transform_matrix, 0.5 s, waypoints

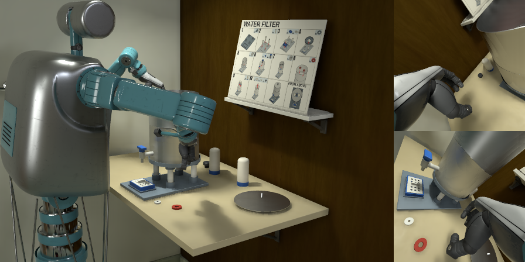R 391 -184 133, 0 -1 -100, 71 70 -1, 28, tips 16 17 107, 16 76 108, 6 44 74. L 491 237 282, 0 0 -100, -98 17 0, 46, tips 15 -16 124, 24 -77 125, 6 -78 126. Base. Camera -395 -1467 618, 53 82 -23, 84 -54 1
right matrix: -0.704 0.710 -0.002 0.391 0.710 0.704 -0.006 -0.184 -0.003 -0.006 -1.000 0.133; gripper: 0.028; thumb: 0.016 0.017 0.107; index: 0.016 0.076 0.108; middle: 0.006 0.044 0.074
left matrix: -0.173 -0.985 -0.001 0.491 -0.985 0.173 -0.001 0.237 0.002 0.000 -1.000 0.282; gripper: 0.046; thumb: 0.015 -0.016 0.124; index: 0.024 -0.077 0.125; middle: 0.006 -0.078 0.126
base: 0.000 0.000 0.000

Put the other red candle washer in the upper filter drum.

right matrix: -0.867 0.499 -0.004 0.346 0.499 0.867 -0.003 -0.195 0.002 -0.005 -1.000 0.032; index: 0.016 0.077 0.108
left matrix: -0.173 -0.985 0.000 0.491 -0.985 0.173 -0.001 0.237 0.001 0.000 -1.000 0.283; thumb: 0.015 -0.017 0.124
